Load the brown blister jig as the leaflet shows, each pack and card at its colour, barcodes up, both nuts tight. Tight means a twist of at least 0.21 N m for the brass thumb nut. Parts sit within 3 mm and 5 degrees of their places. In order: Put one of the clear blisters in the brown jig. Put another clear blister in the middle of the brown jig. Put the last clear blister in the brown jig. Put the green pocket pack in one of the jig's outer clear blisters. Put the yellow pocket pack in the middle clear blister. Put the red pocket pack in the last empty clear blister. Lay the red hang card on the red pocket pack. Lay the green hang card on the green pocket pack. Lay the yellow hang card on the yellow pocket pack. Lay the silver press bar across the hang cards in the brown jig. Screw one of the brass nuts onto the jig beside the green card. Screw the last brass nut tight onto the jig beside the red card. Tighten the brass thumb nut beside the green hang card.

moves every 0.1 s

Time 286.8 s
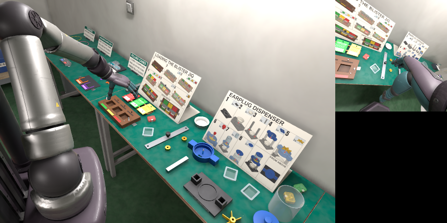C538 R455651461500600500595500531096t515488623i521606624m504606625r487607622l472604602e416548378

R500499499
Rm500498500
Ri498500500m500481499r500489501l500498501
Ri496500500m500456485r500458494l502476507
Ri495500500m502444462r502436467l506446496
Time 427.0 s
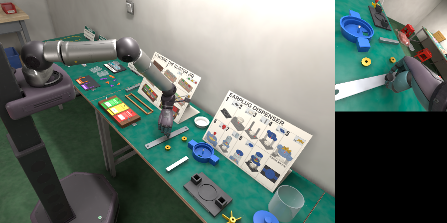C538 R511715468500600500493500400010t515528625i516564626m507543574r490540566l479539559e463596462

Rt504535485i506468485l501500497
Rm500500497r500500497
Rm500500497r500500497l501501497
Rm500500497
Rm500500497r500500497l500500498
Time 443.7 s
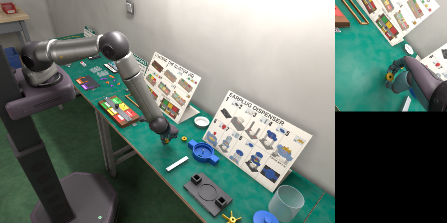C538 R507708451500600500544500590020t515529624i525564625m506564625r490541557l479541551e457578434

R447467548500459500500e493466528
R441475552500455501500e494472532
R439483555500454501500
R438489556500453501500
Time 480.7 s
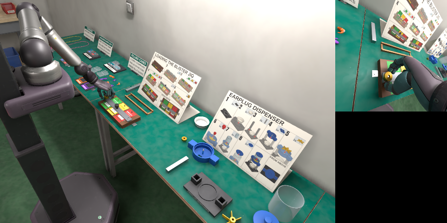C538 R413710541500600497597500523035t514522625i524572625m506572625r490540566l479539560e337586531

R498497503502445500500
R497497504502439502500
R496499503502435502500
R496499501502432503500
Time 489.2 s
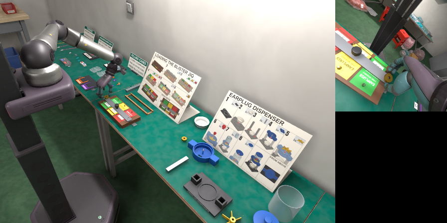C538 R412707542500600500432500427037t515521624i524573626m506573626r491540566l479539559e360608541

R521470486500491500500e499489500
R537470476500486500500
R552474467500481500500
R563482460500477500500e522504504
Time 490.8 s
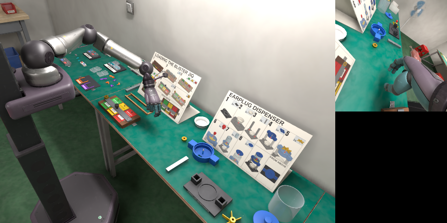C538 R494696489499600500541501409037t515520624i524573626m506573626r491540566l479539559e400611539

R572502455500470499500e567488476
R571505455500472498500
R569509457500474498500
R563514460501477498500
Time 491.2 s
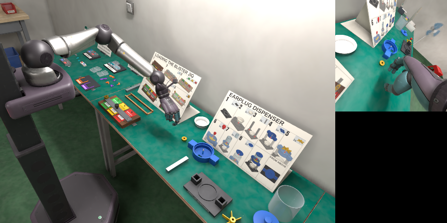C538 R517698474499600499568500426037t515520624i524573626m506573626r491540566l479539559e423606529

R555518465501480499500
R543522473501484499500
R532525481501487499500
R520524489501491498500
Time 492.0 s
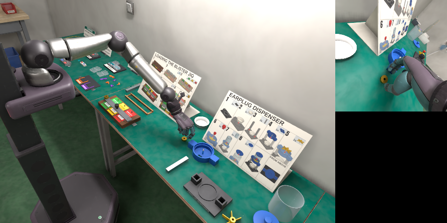C538 R533710464500600500582500443037t515520624i524573626m506573626r491540566l479539559e444607510

hold
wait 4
R498499500
hold
hold
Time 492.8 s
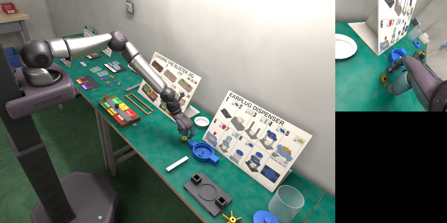C538 R532710464500600500582500443037t515520624i524573626m506573626r491540566l479539559e444607510

hold
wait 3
R499505500
R499511500500499500500
R499518499
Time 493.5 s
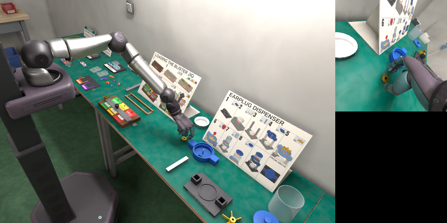C538 R532712465500600500583500444037t515520624i524573626m506573626r491540566l479539559e444608510

R500521499e500520497
R500519499e499520498
R499516499m500501500e500519498
hold
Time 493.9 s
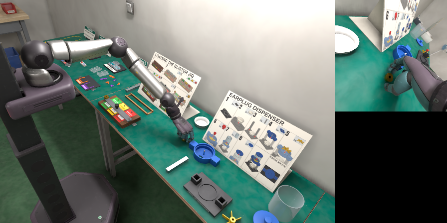C538 R532718465500600500583500444037t515520624i524573626m506573625r491540566l479539559e444613509

R499504499
Rm500501500
hold
hold
Rt500511500i500489500m500489500
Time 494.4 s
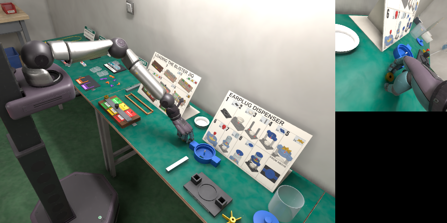C538 R532719465500600500583500444037t515521624i524573626m506573625r491540566l479539559e444615509

Rt501505499i500497499m500498499
Rt501511498i500494499m500495498r499501498l500500498
Rt502516496i499492498m500493497r500500497l501500497
Rt501517496i499491498m500491498r500500497
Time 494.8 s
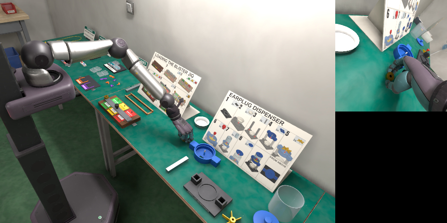C538 R532719465500600500583500444021t516530623i524566625m506567624r490540564l479539557e444615509

Rt501511498m500493499r500500497l501501498
Rt501511497r500500497l500500498
Rt501512496r500500497l500500498
Rt501513496i499494499r500500497l500500498
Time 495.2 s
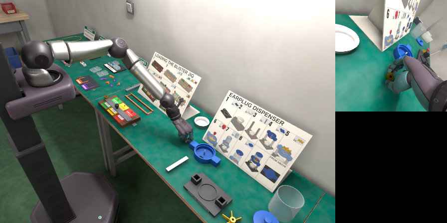C538 R532719465500600500583500444020t515530624i524565625m506566625r490540560l479540555e444615509

hold
Rt501513496m500493498r500501497l500501498
Rt501514496i499493498l500501498
R499499499t501515496i499492498m500492498l500501498
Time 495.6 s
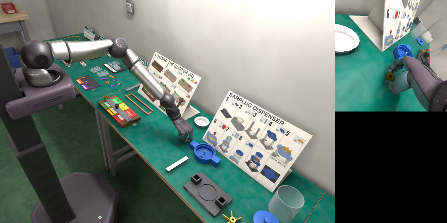C538 R532719465500600500583500444020t515530624i524565625m507566625r490541557l478541552e444615509

R499493499m499492497r499501499
R498486499500499500500
R494478501501495500500
R487474502501490500500r500501499l500501499
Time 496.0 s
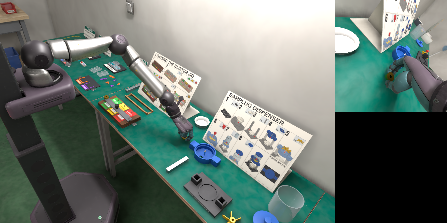C538 R532715465500600500584500446020t515530624i524565625m506566625r490542557l478541552e445610509

R478476504500485500500
R472480507500483500500
R470483510500482500500e527424424
R468483513500479500500e521441421
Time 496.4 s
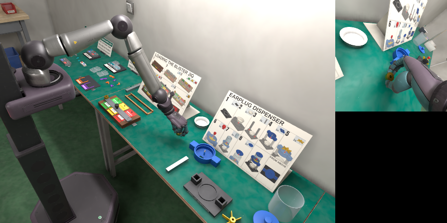C538 R523709466500600500593500462020t515530624i524565625m506566625r490542556l478542551e453583491

R459485518500473500500e514453418
R449486522501466500500e510463414
R441489524501460500500
R438492524502457500500
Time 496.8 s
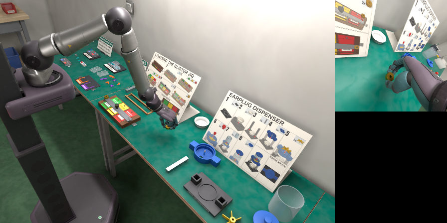C538 R507705473500600499600500499020t515530624i524565625m506566625r490542556l478542551e456569465

R437496524502456500500
R436498524501456501500
R435499523501456501500
R434500522501457501500
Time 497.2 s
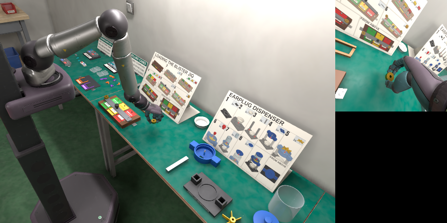C538 R487703482501600499588500547020t515530624i524565625m506566625r490542556l478542551e455567447

R433501521501458501500
R433502520500459501500
R437502519500464501500
R443502517500469501500
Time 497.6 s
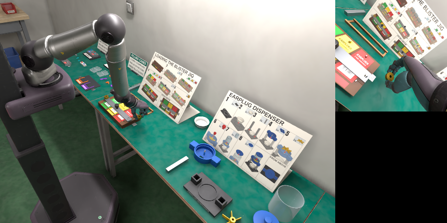C538 R467703489501600500559500580020t515530624i524565625m506566625r490542556l478542551e455568439

R452503514500476501500e502508494
R461503511500481501500e503507498
R472505507500488501500e503508501
R481506505e504507504
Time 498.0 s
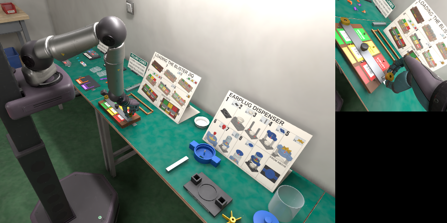C538 R455705493501600500542500591020t515530624i524565625m506566625r490542556l478542551e456570438

hold
hold
hold
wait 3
Rt500515495r500501500
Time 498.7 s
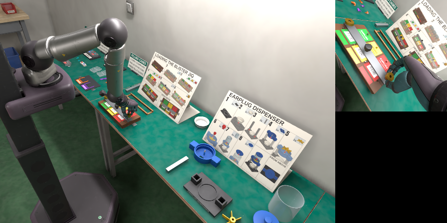C538 R454706494500600500541500591020t515530624i524565625m506566625r490542556l478542551e456572439

hold
hold
R498500500
R498502500
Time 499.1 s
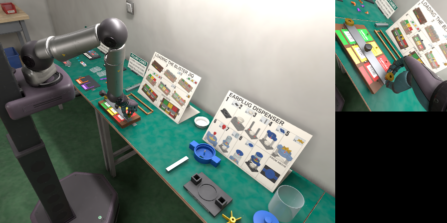C538 R454706494500600500541500591020t515530624i524565625m506566625r490543556l478542551e456572439

R498503500
R499504500
R499504500
R499505500
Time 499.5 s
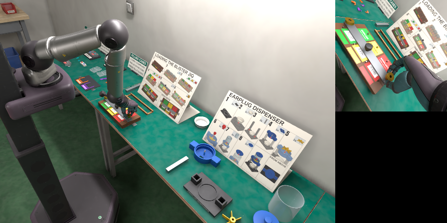C538 R454707494500600500541500591020t515530624i524565625m506566625r490543556l478542551e457573439

R499505499
R499505499
R499504499
hold
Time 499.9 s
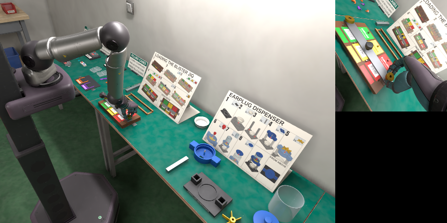C538 R454709494500600500541500591020t515530624i524564625m506566625r490543556l478542551e458575440

hold
R499499500
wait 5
R498500501500520500500t502521493i499491497m500490496e503497534
R499500501500542500500t502522493i498490497m500489496
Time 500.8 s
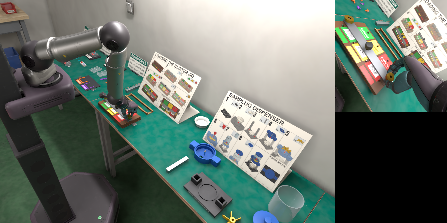C538 R454709494500600500544500590020t514530624i524564625m506565625r490543556l478542551e458575441

R499500501500559500500t503523492m500488496
R500500500499566499500
R500500499498569499500
R499500499498570500500e502520540
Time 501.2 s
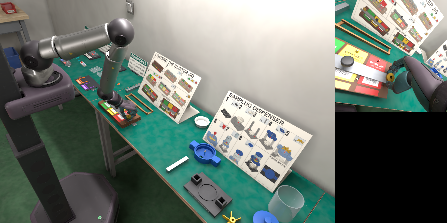C538 R454709495499600501591500541019t513529624i523562625m506565625r490543556l478542551e460578459

R499500499498570500500t505523493i499493498m500490496
R499500499499570500500e502523521
R498500499499570500500
R498500499499571500500t505521493m500491496e504526505
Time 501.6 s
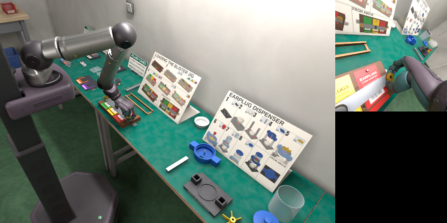C538 R454709495500600501593500464019t514529624i523563625m506565625r490543556l478542551e461584467

R498500499499571500500
R499500500500571500500
R499500500500570501500e506525484
R499500500500570501500
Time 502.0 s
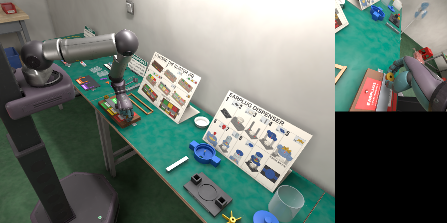C538 R454709495500600500540500408019t515530624i523564625m506565624r490543556l478542551e462592466

R499500499500570501500t503521493i499491497m500490496
R499500499500570500500
R499500499500570500500e503521465
R499500499500570500500t502522492
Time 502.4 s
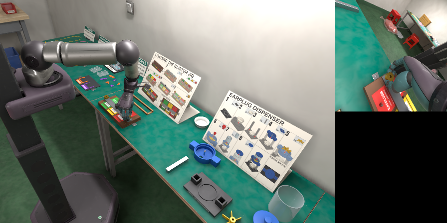C538 R454709494501600500463500407019t516530624i524564625m507565624r490543556l478542551e464599457

R500500499501570501500
R499500499501570501500
R499500499501570500500e494512444
R499500499500567500500
